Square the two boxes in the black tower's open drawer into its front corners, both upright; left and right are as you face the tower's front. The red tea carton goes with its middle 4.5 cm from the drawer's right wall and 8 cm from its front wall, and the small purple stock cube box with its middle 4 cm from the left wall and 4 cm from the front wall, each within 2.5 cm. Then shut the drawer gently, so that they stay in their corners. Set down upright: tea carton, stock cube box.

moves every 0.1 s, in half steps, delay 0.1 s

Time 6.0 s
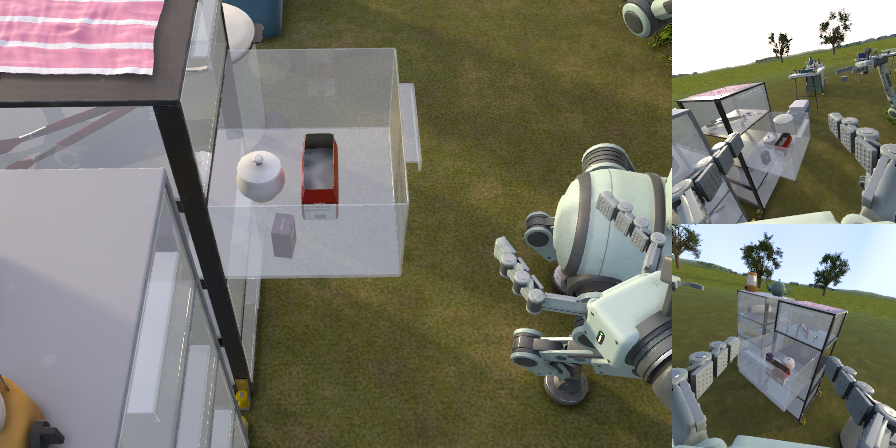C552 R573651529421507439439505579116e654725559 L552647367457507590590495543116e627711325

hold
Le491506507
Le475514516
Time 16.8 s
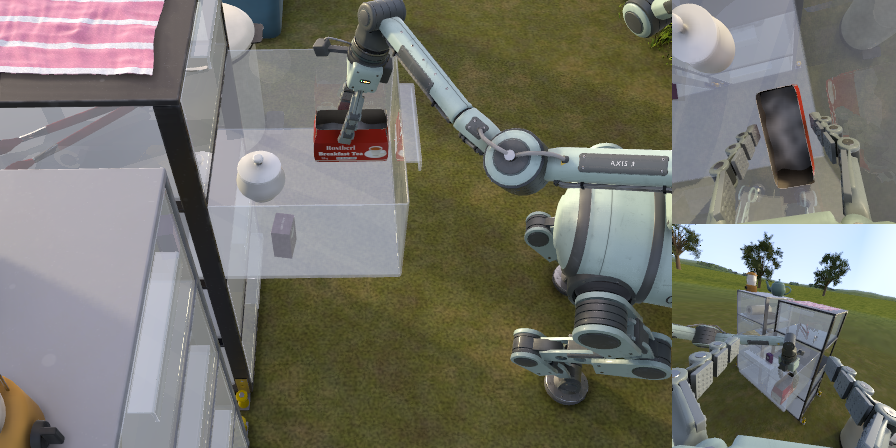C552 R573651529421507439439505579116e654725559 L498735494476597500500500600075e560688424

L476470450500530494500
L473484444499536492500
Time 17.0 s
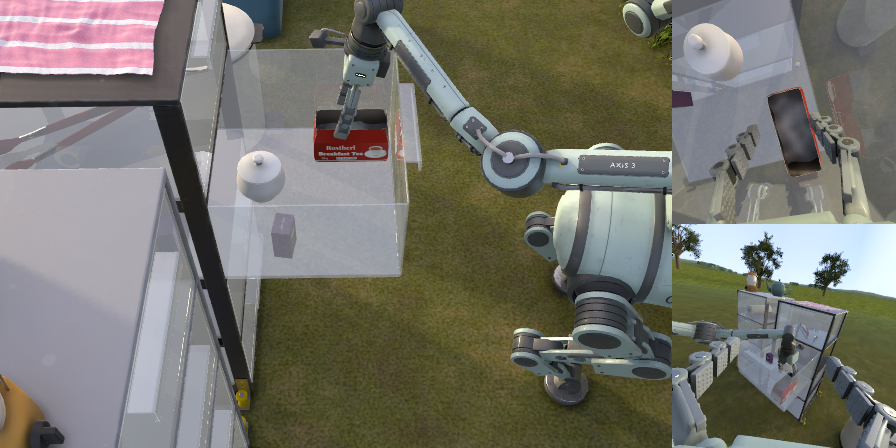C552 R573651529421507439439505579116e654725559 L496728489477597502511500599075e557686418

L473492440497536492500
L473494440498536494500
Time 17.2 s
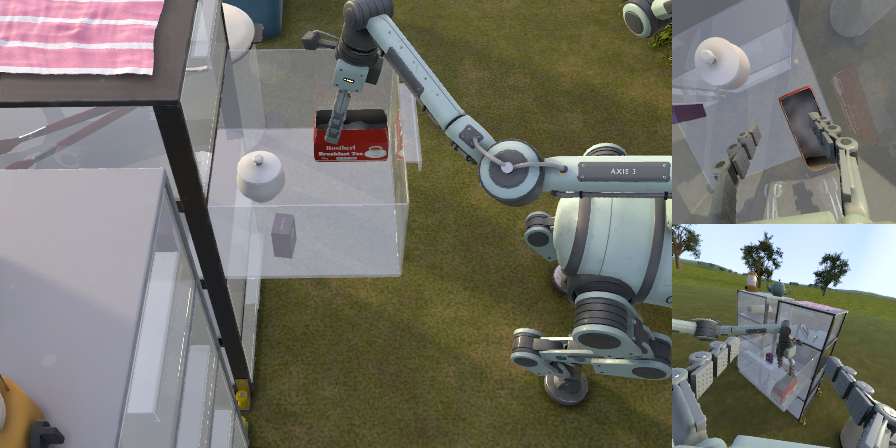C552 R573651529421507439439505579116e654725559 L493727482481598505525500597063e555685412

L473494442498536494500
L473496444497536492500e494492474
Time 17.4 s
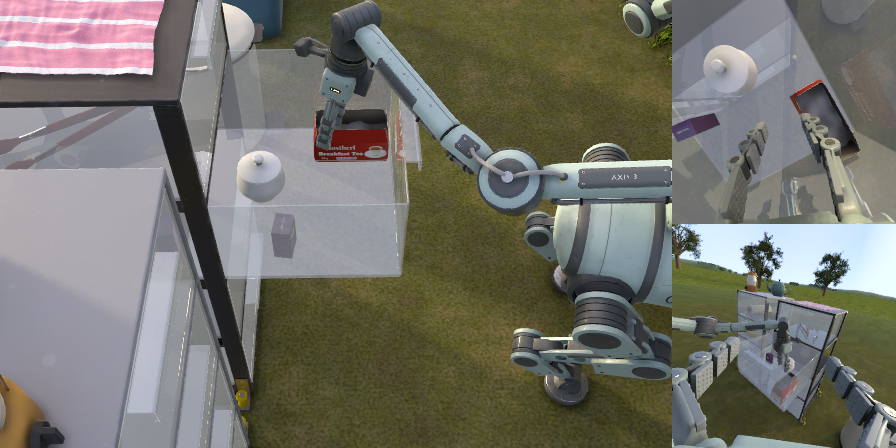C552 R573651529421507439439505579116e654725559 L491727477483598506535500594050e555684410

L474496446496536494500
L473498444496536494500
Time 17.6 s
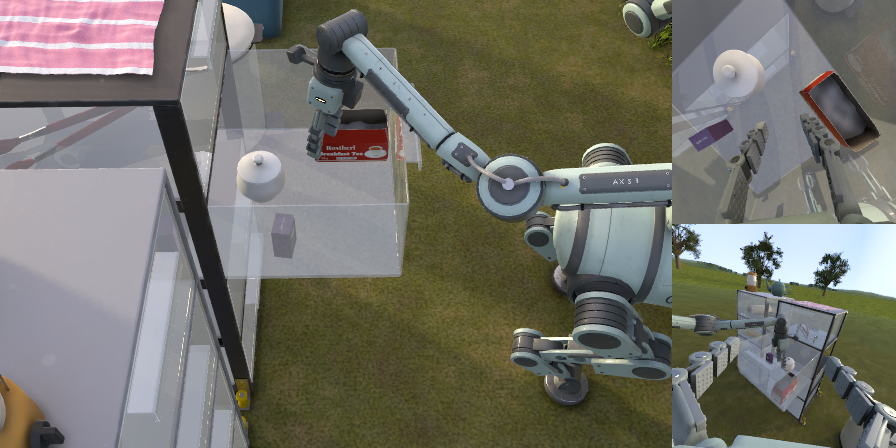C552 R573651529421507439439505579116e654725559 L487726470488599508551500586050e554683406

L476496446496536494500
L476498448496536496500
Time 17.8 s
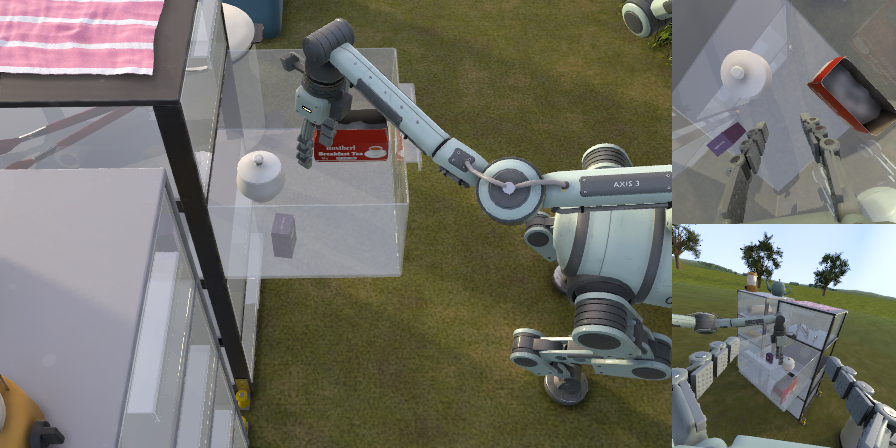C552 R573651529421507439439505579116e654725559 L485726465490599508559500580050e553681405

L478500450496536496500
L478500452494536496500
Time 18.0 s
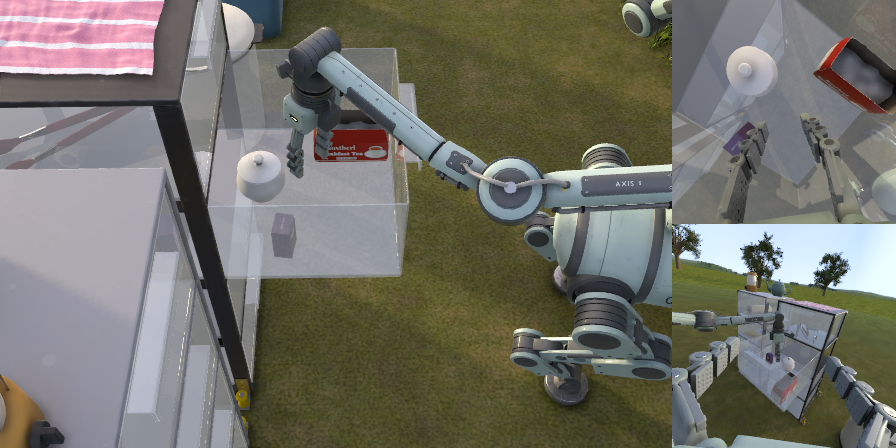C552 R573651529421507439439505579116e654725559 L482726459493599507570500571050e553679403

L478500454494536496500
L480500455494536496500
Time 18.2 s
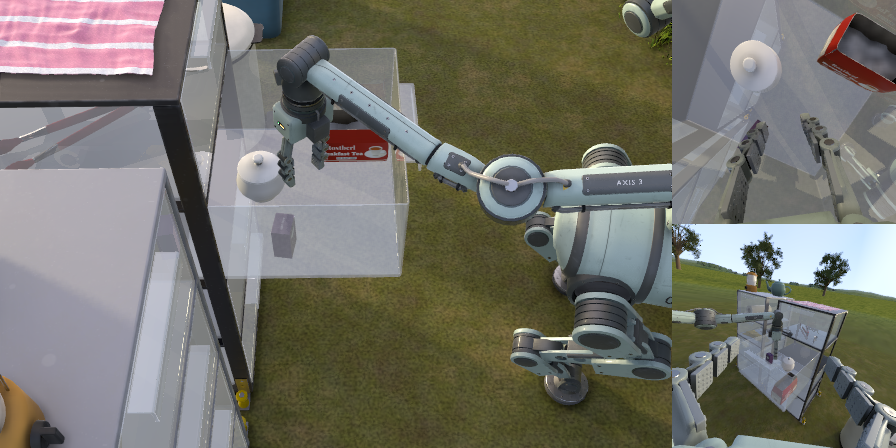C552 R573651529421507439439505579116e654725559 L479726452496600506581500558050e552676402

L481500457494538496500
L481502461494538498500
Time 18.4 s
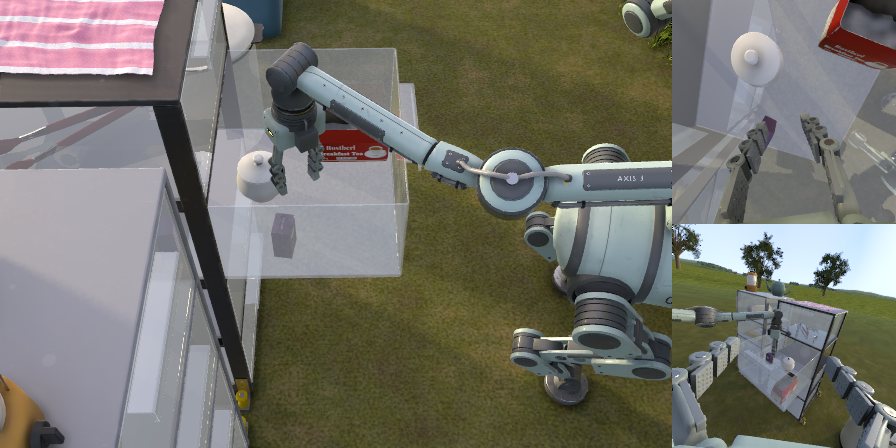C552 R573651529421507439439505579116e654725559 L477726447498600504589500546050e552673403

L483502465494536498500
L485504469494536498500
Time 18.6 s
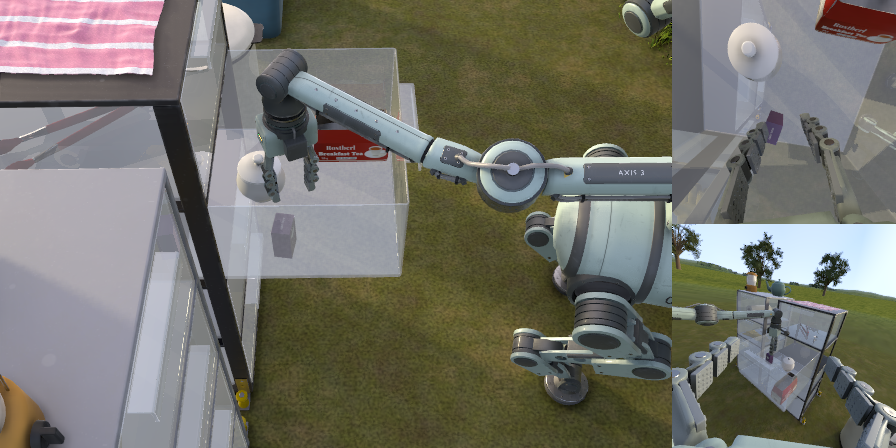C552 R573651529421507439439505579116e654725559 L476726444499600503593500536050e551672404

L488502473492536501500
L490504475492536501500
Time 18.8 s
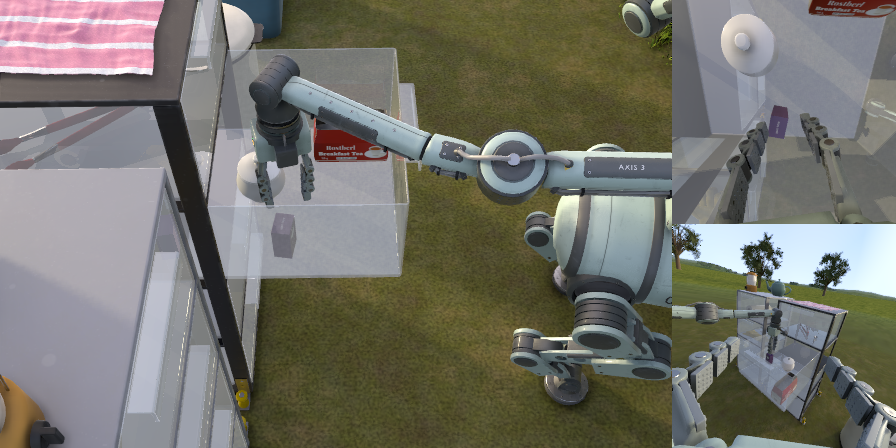C552 R573651529421507439439505579116e654725559 L474726440500600500598500519050e551670406

L490504481492536501500
L493506487492534501500
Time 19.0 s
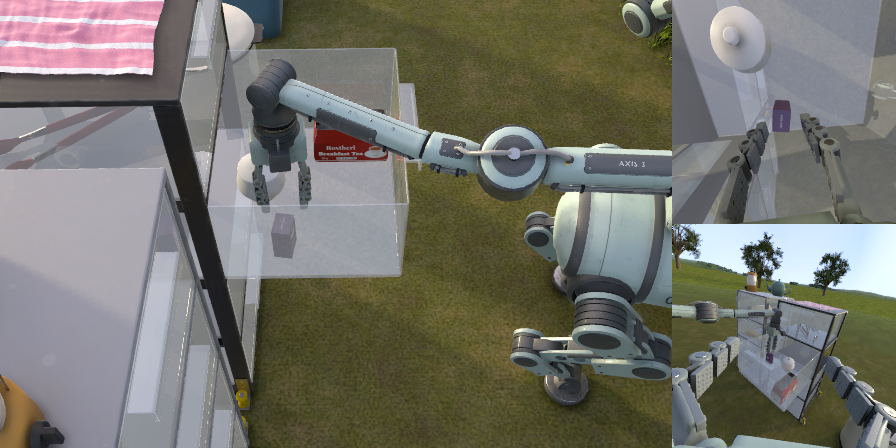C552 R573651529421507439439505579116e654725559 L473726438500600498600500509050e551669407

L495506492494530500500
L498504494496522500500
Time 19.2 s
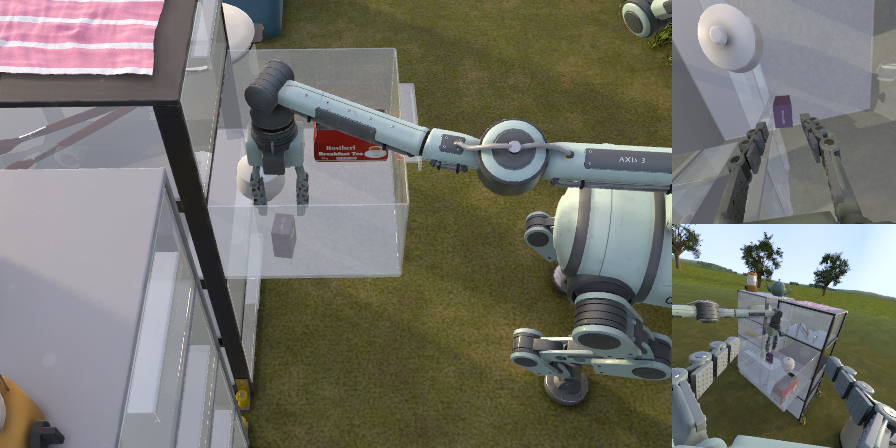C552 R573651529421507439439505579116e654725559 L472727436499600494600500493050e552668408

L500502498498512500500
hold
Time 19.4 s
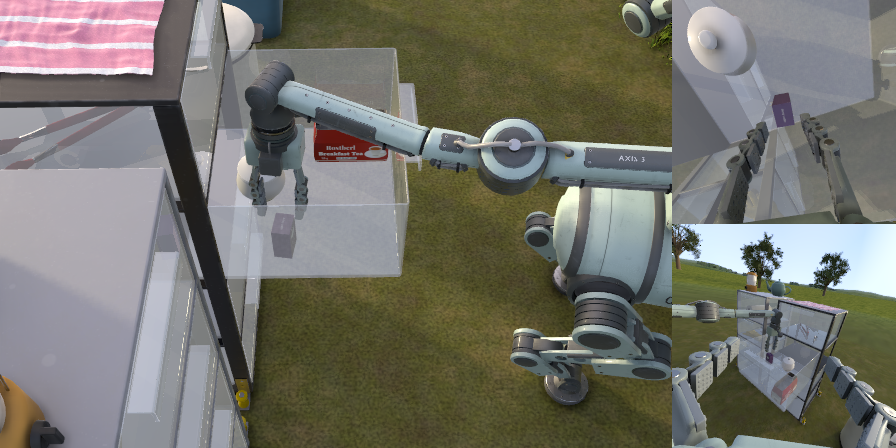C552 R573651529421507439439505579116e654725559 L472727435499600493599500486050e552668408

L500500500
hold
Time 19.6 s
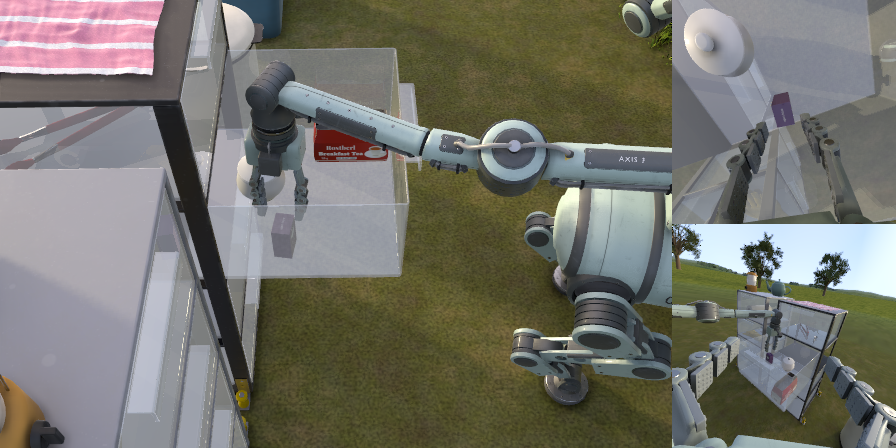C552 R573651529421507439439505579116e654725559 L472728435499600493599500484050e552669408

L500502500
L500510502
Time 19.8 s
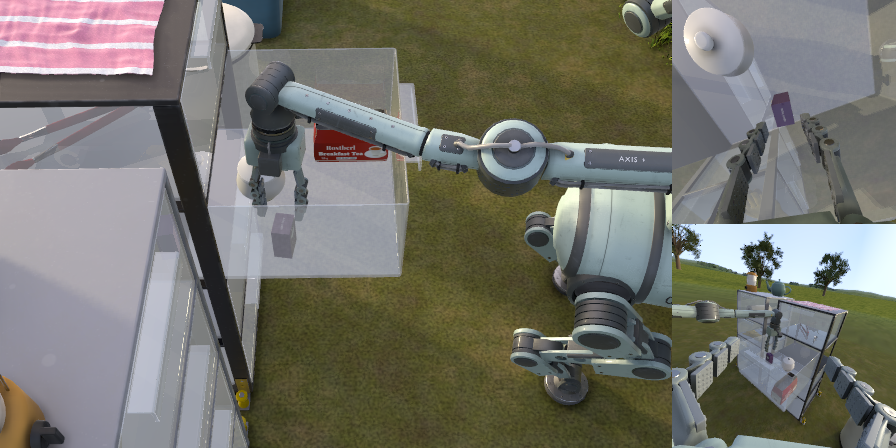C552 R573651529421507439439505579116e654725559 L472728435499600493599500485050e552669408

L500522500
L502540500
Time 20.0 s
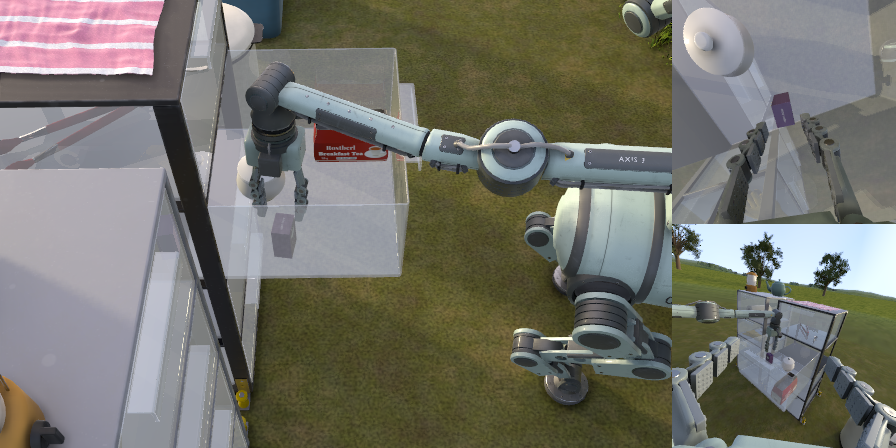C552 R573651529421507439439505579116e654725559 L472729436499600493599500485050e552669408

L502554500
L502554500
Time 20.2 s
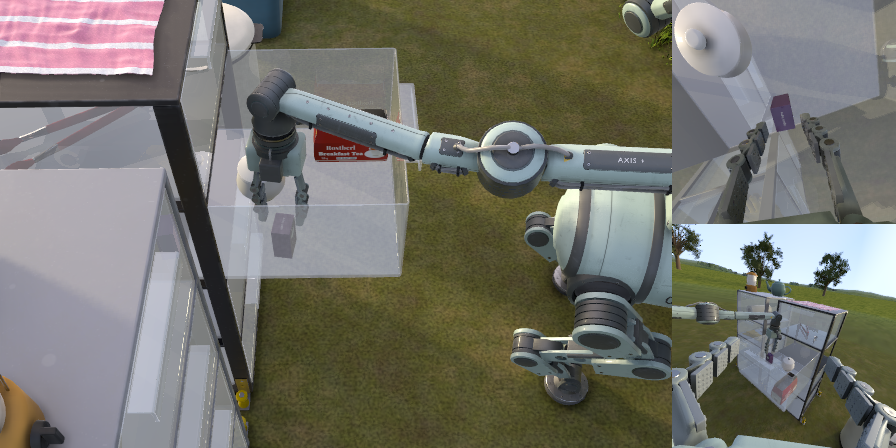C552 R573651529421507439439505579116e654725559 L472734435499600493599500485050e552672409

L500544500
L500532500
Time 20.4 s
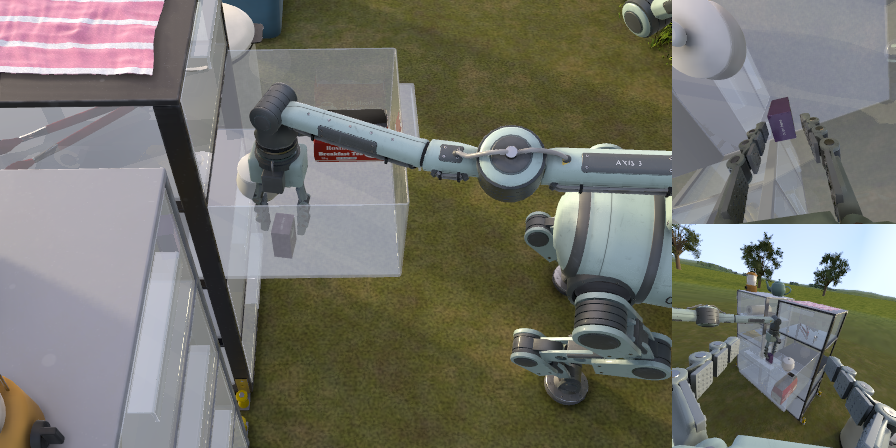C552 R573651529421507439439505579116e654725559 L472739435499600493599500485050e552673409

L502522502
L500512500
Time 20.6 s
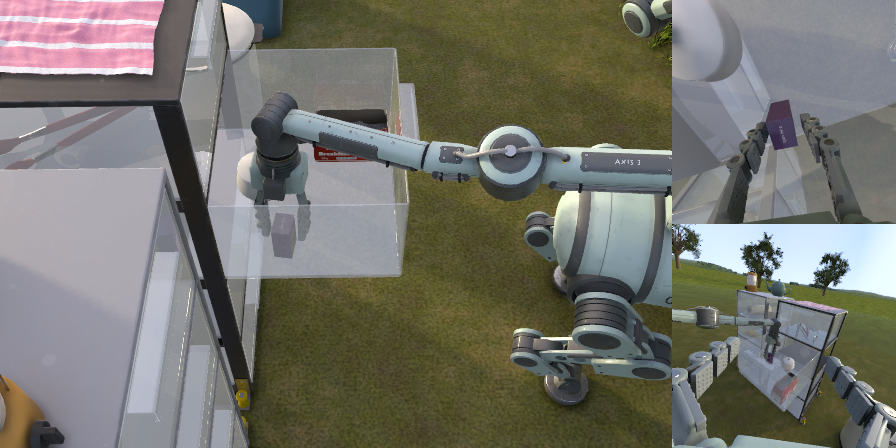C552 R573651529421507439439505579116e654725559 L472743435499600493599500485050e553674411

hold
hold
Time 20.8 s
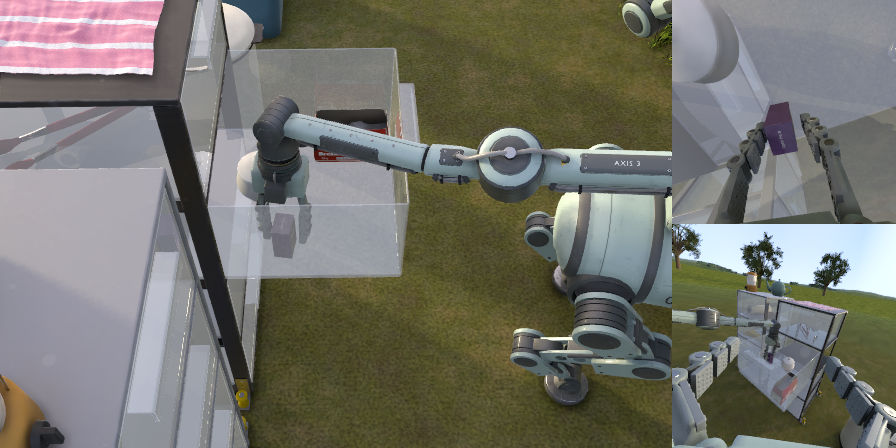C552 R573651529421507439439505579116e654725559 L472744435499600493599500485050e553675411

L500498500500500500479
hold
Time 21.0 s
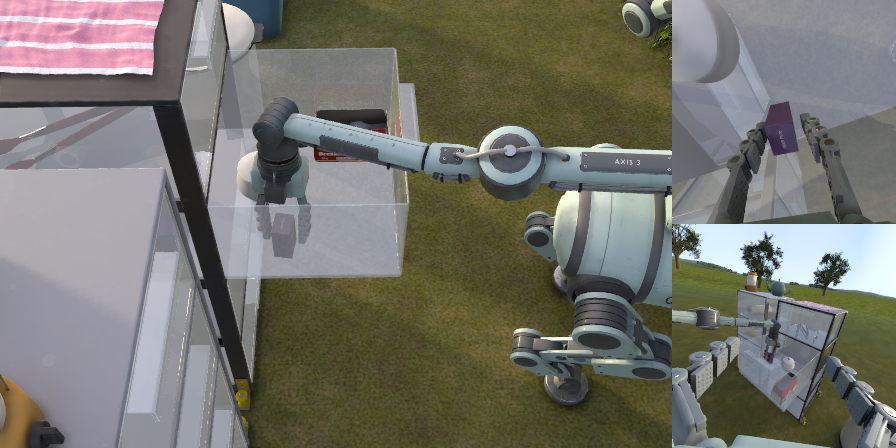C552 R573651529421507439439505579116e654725559 L472744435499600493599500485050e553675412

hold
hold
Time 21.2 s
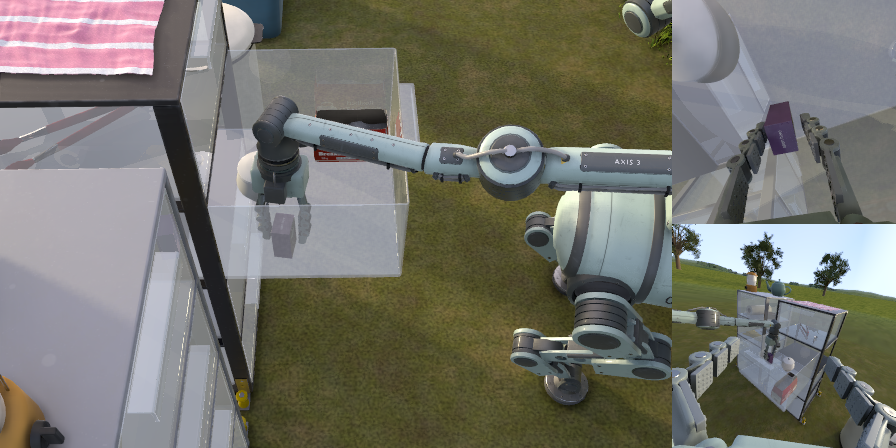C552 R573651529421507439439505579116e654725559 L472744435499600493599500485044e553675412

hold
hold
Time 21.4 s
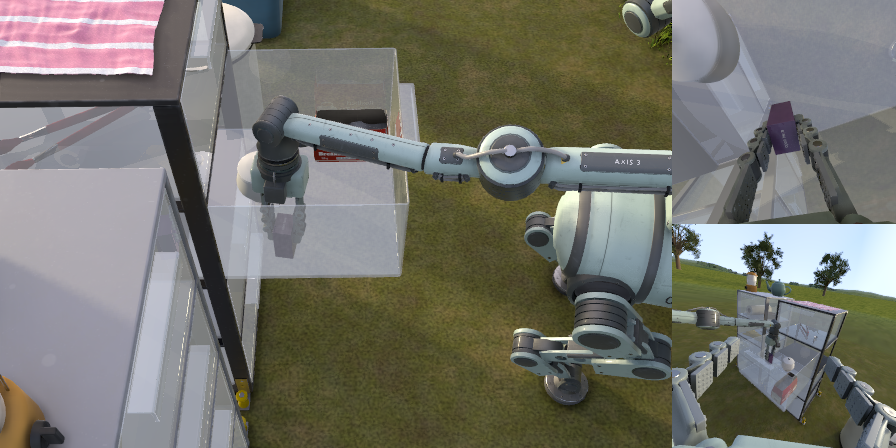C552 R573651529421507439439505579116e654725559 L472744435499600493599500485031e553675412

L500498500
L502490500
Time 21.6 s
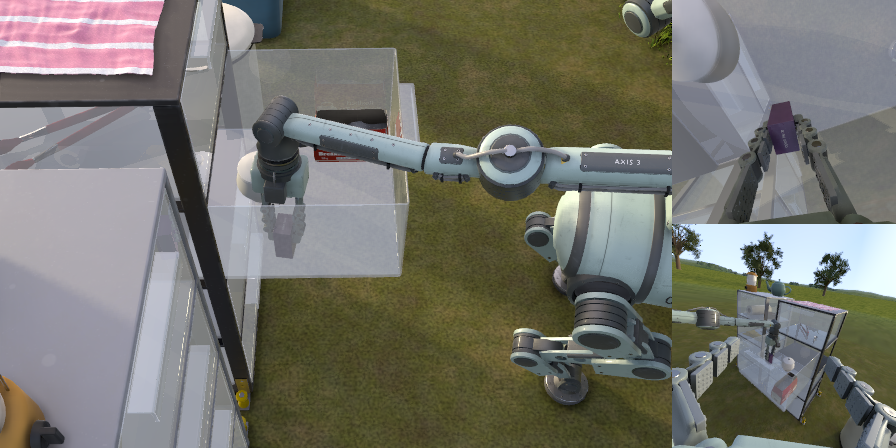C552 R573651529421507439439505579116e654725559 L472744435499600493599500485030e553675412

L502480500
L504476498
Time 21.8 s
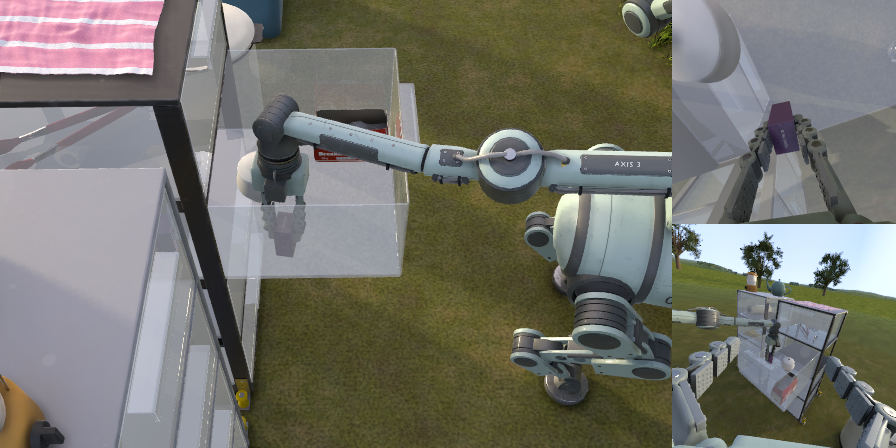C552 R573651529421507439439505579116e654725559 L472742435499600493599500485030e553675409

L504476500
L502484498
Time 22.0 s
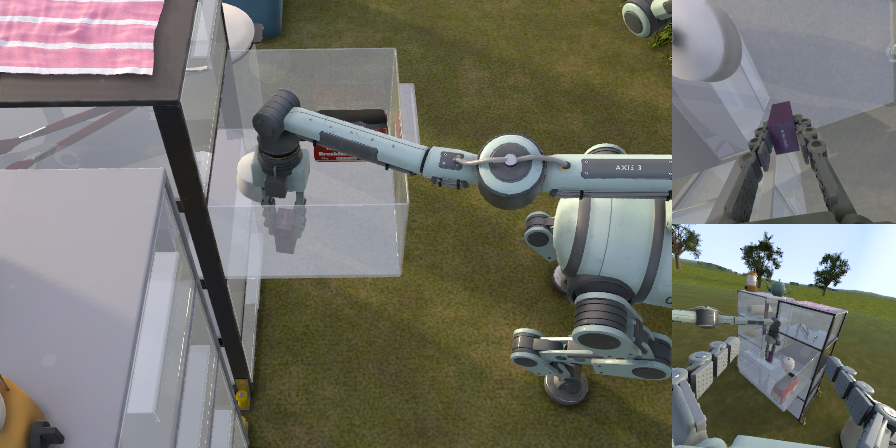C552 R573651529421507439439505579116e654725559 L473739435499600493599500485030e552675406

hold
L500500500
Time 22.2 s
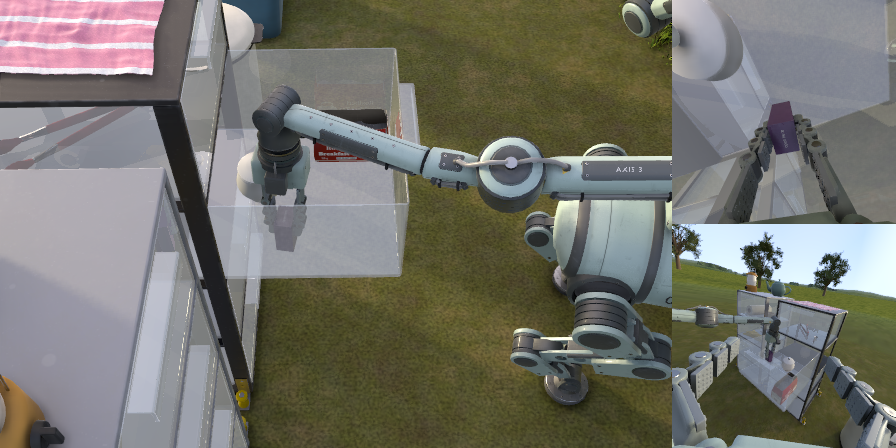C552 R573651529421507439439505579116e654725559 L473738435499600493599500485030e552675406

hold
hold
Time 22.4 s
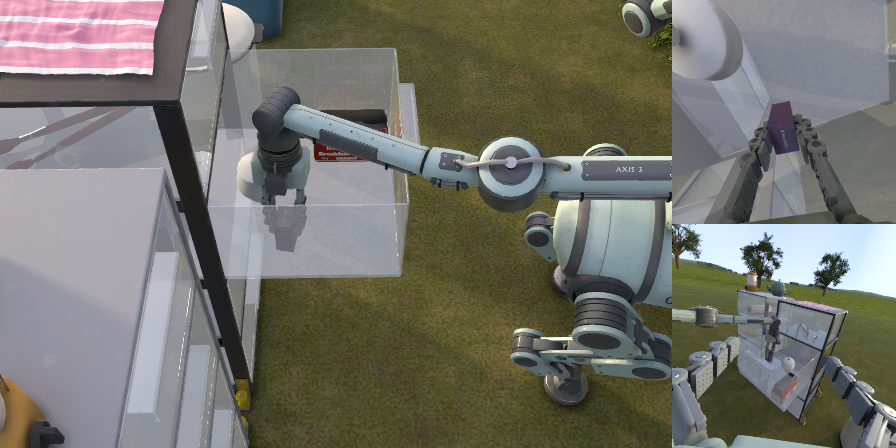C552 R573651529421507439439505579116e654725559 L473739435499600493599500485030e552675406

hold
L510500499
L524502498500496500500
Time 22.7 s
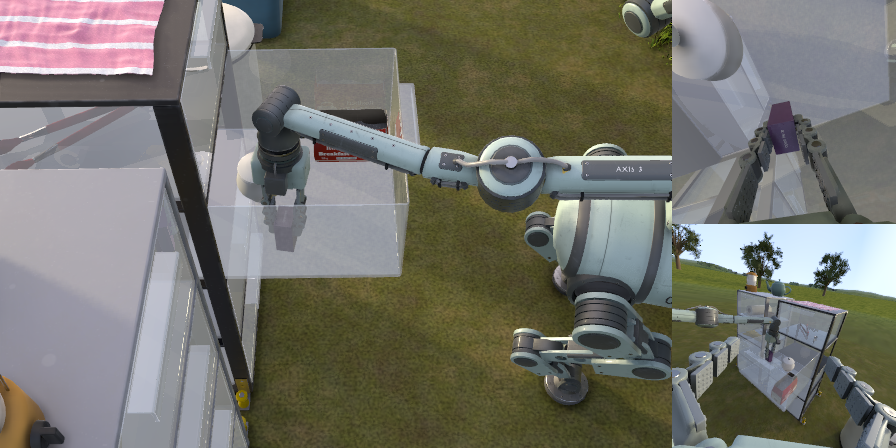C552 R573651529421507439439505579116e654725559 L473739435499600493599500485030e552676404

L548506496500492500500e504546427
L570506496500490498500e515554415
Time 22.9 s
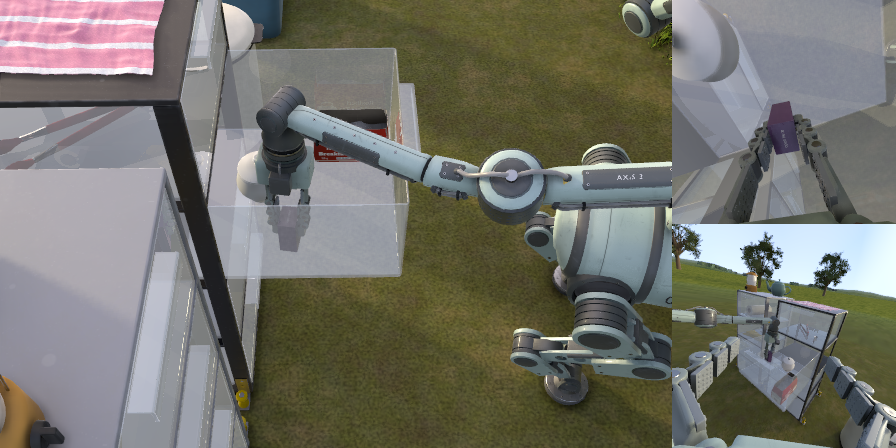C552 R573651529421507439439505579116e654725559 L475739435499600493599500486030e552677401

L588506495502486498500e523554408
L602506494502484498500
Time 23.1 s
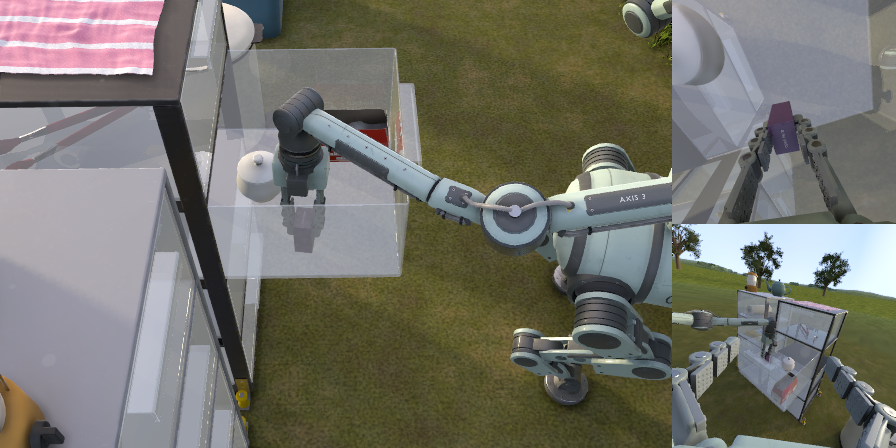C552 R573651529421507439439505579116e654725559 L483739435499600493599500489030e554683391

L600506490500488498500
L589504487500490498500
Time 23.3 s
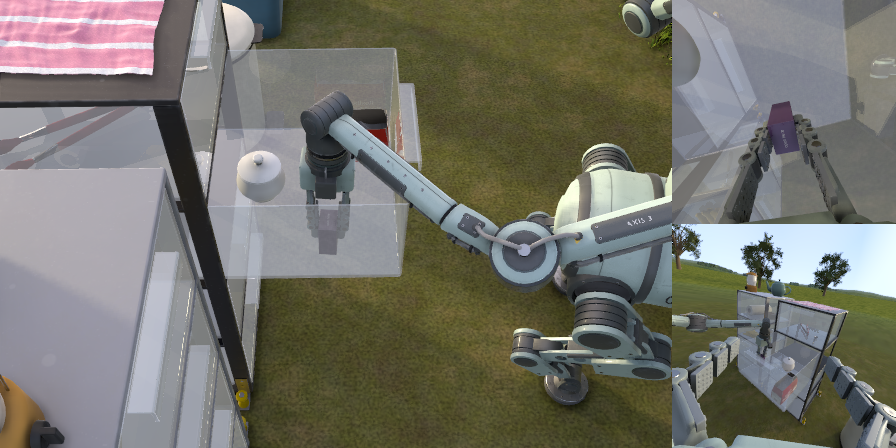C552 R573651529421507439439505579116e654725559 L497740434499600493600501496030e558691377

L567508487
L543512487500496496500
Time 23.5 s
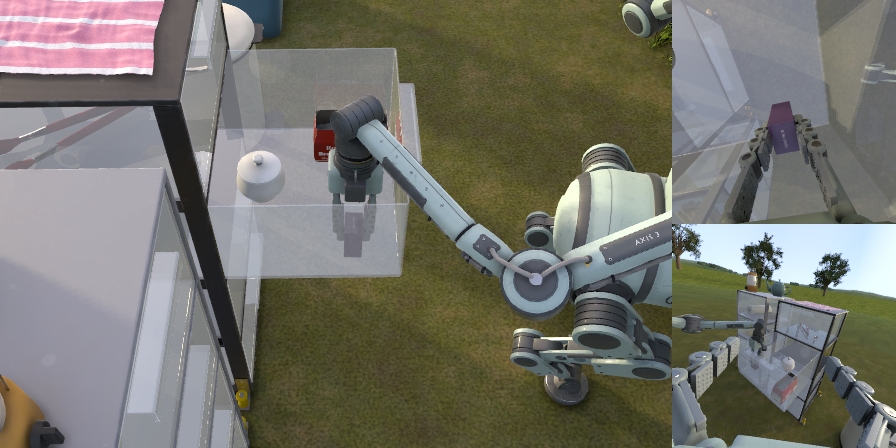C552 R573651529421507439439505579116e654725559 L506741432498600493600502500030e561693371

L519516492
L506518498500500498507
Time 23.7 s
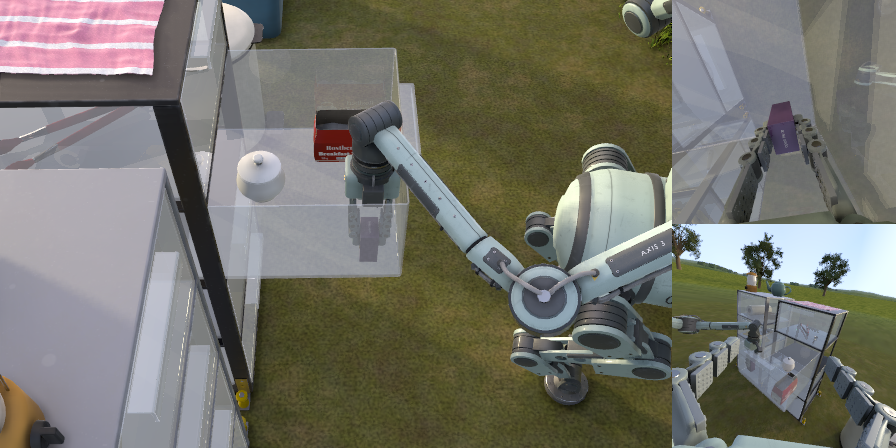C552 R573651529421507439439505579116e654725559 L510742431499600493600501501030e562695369

hold
L500502500
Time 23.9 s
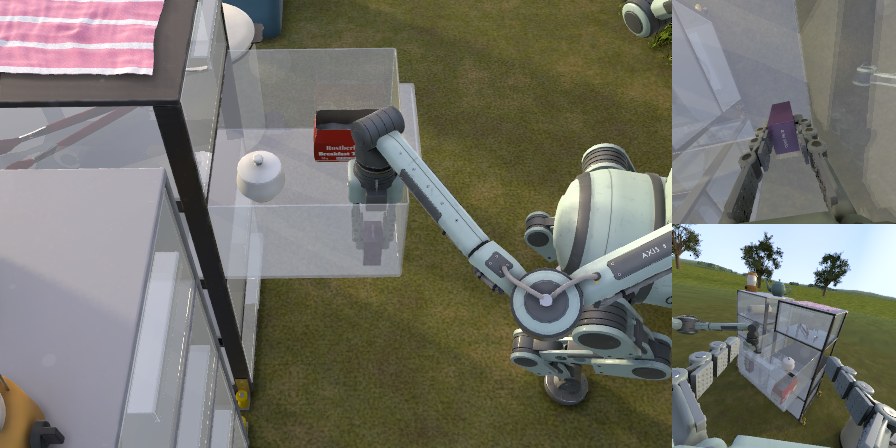C552 R573651529421507439439505579116e654725559 L510744431500600493600501501030e562695369

hold
hold
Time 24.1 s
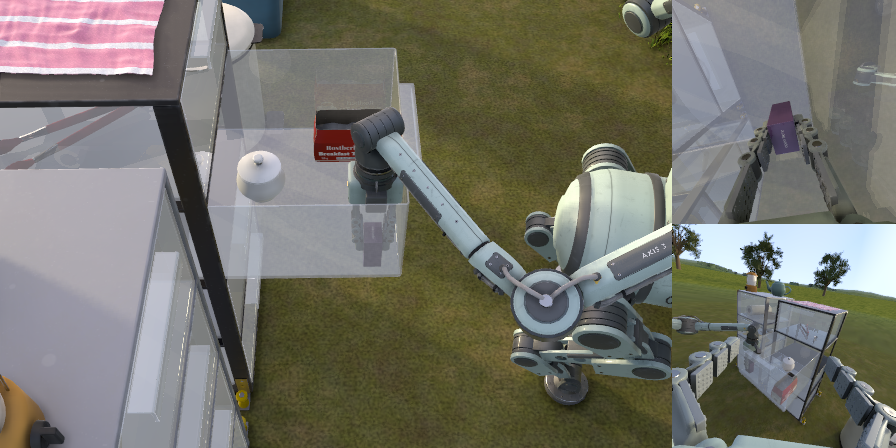C552 R573651529421507439439505579116e654725559 L510744431500600493600500501037e562695369

hold
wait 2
L500490502
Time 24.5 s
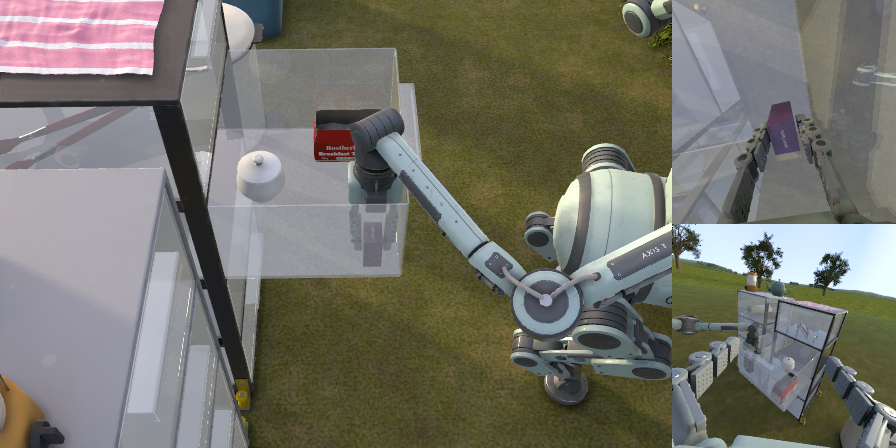C552 R573651529421507439439505579116e654725559 L510744431500600493600500501037e562695369

L500478502
L500456504e490472497
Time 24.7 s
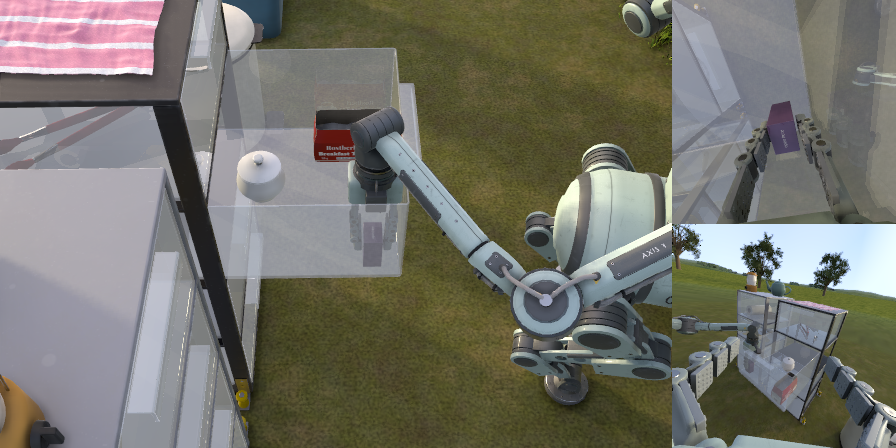C552 R573651529421507439439505579116e654725559 L510743431500600493600500501037e562694369

L500438504e481448493
L498418506502498500500e477424490
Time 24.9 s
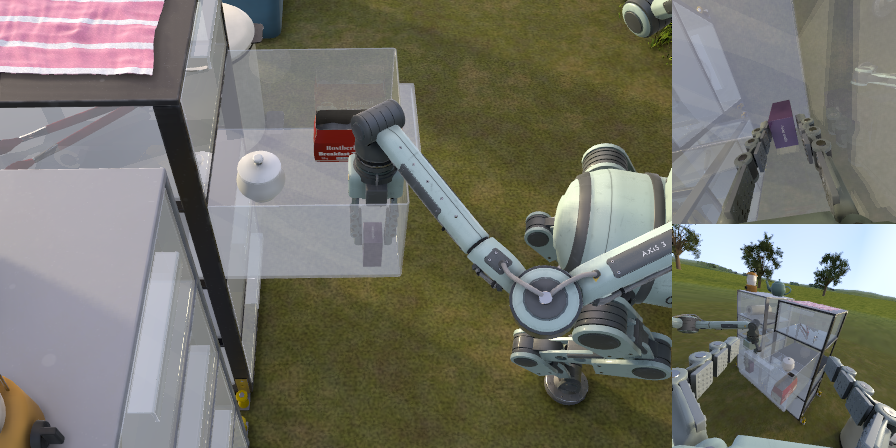C552 R573651529421507439439505579116e654725559 L510737432500600493600500500037e560689368

L501406510504498502463e479412488
L503400516506498504500e485412487
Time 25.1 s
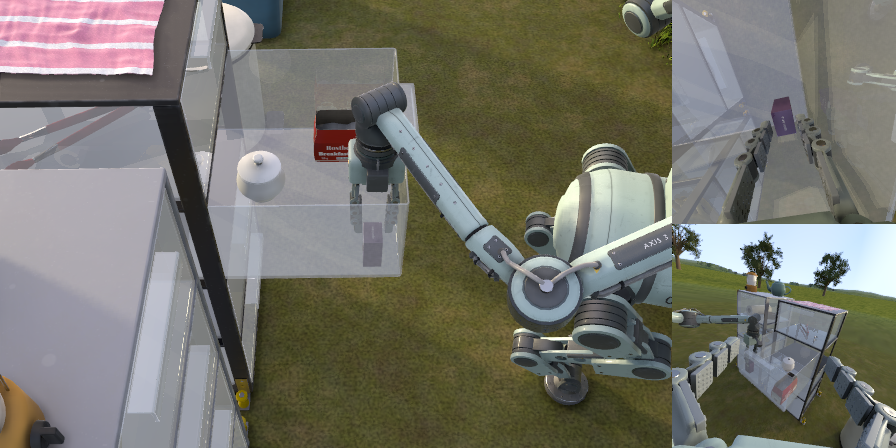C552 R573651529421507439439505579116e654725559 L510727432499600494600501501037e557679367

L508402521509498507500e491424489
L512404529513496511500e499438484
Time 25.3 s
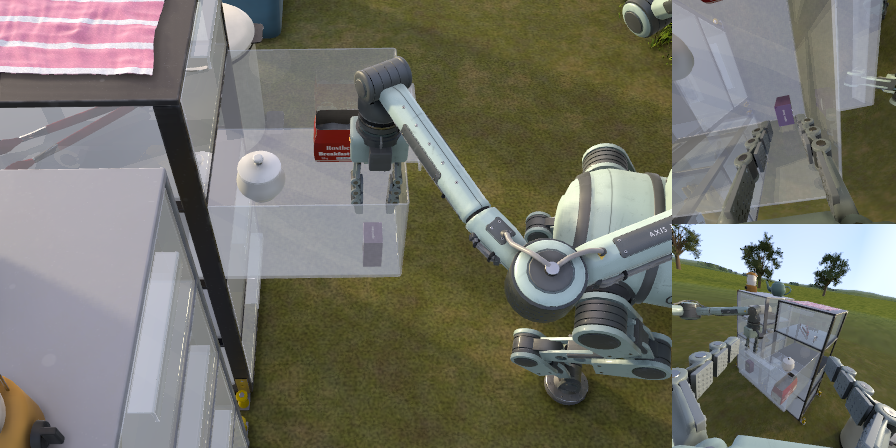C552 R573651529421507439439505579116e654725559 L510719434498600495600502502037e557674366

L521408536517496513500e503456484
L532418544521496516500
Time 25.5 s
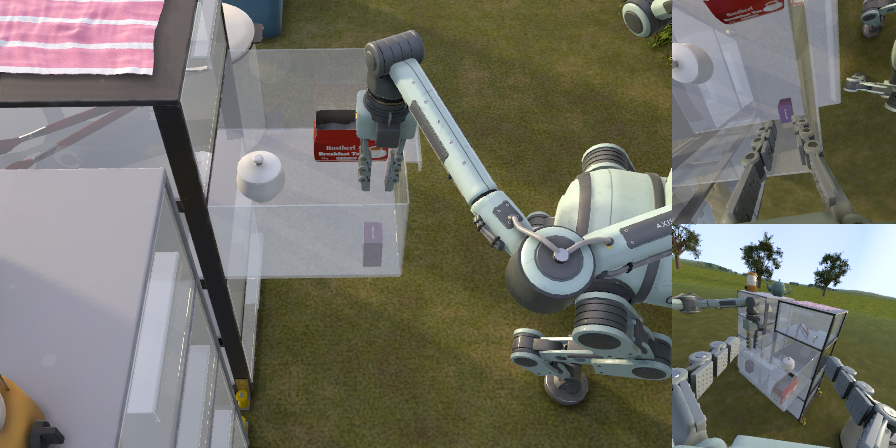C552 R573651529421507439439505579116e654725559 L512706438492600502600508504011e556665364

L540430553526494520500
L553448556526492520500
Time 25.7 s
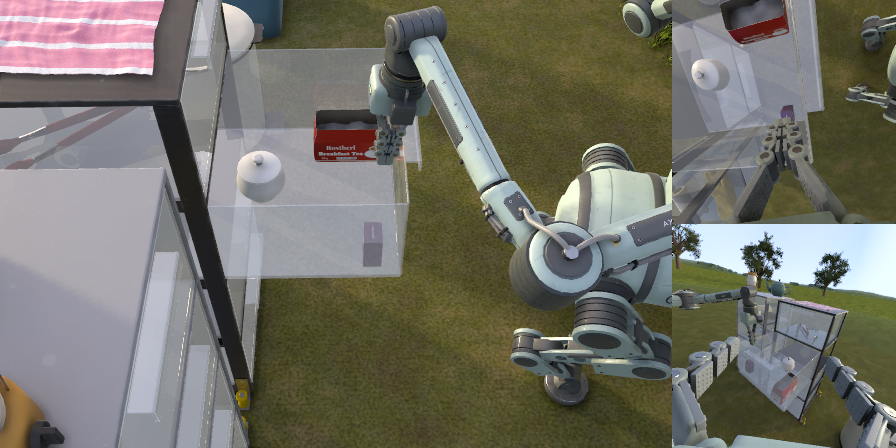C552 R573651529421507439439505579116e654725559 L516697443485598510599515506000e557663362

L561466557526494520500
L567490559526494522500
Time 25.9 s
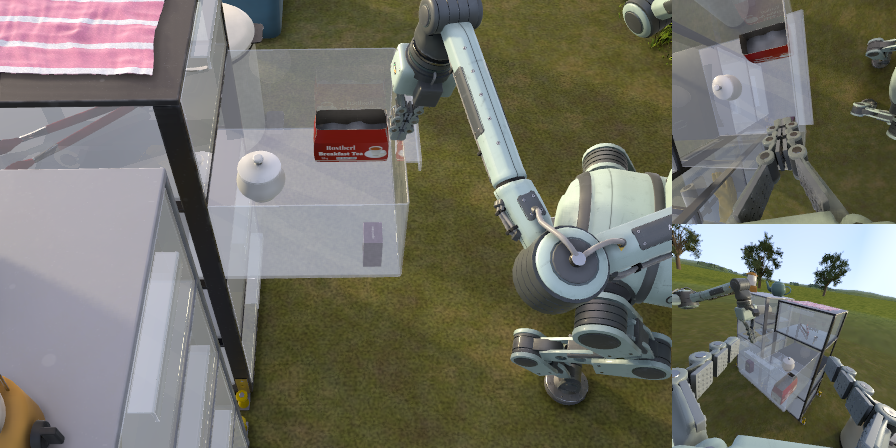C552 R573651529421507439439505579116e654725559 L521693448479596517597520510000e558663361

L567514555526492522500
L556542546524494522500
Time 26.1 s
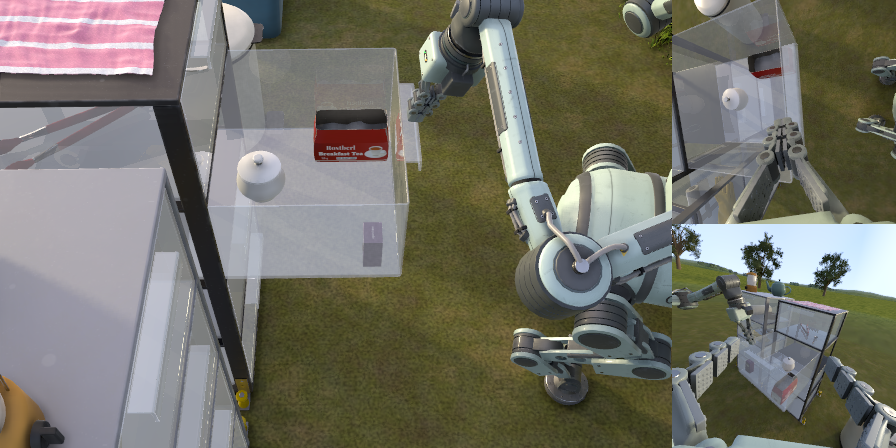C552 R573651529421507439439505579116e654725559 L528691454470592526595527515000e558665360

L543562537524494522500
L524566524522496520500
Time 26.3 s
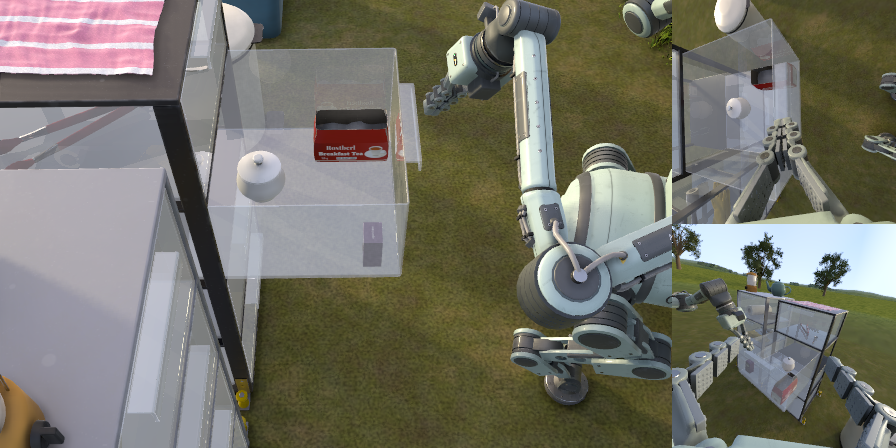C552 R573651529421507439439505579116e654725559 L535695460461586533592534520000e559669359

L507558513515496515500
L498544506511498509500
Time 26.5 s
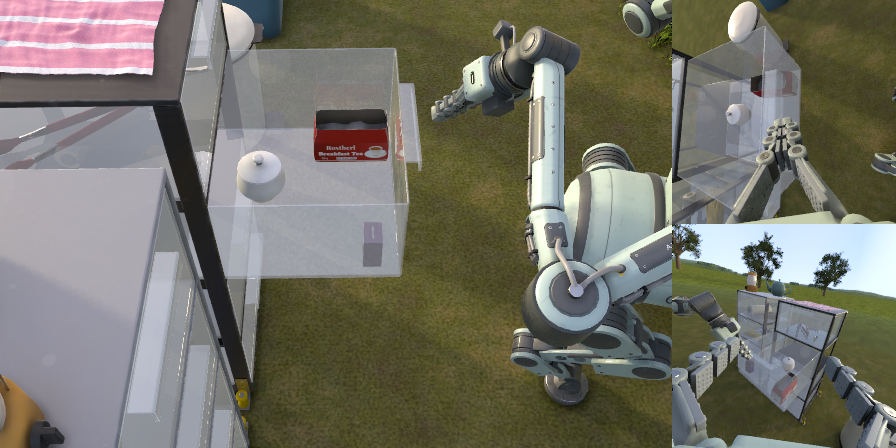C552 R573651529421507439439505579116e654725559 L538702463453579539588540525000e561675357

L498528502506500506500
L498512498
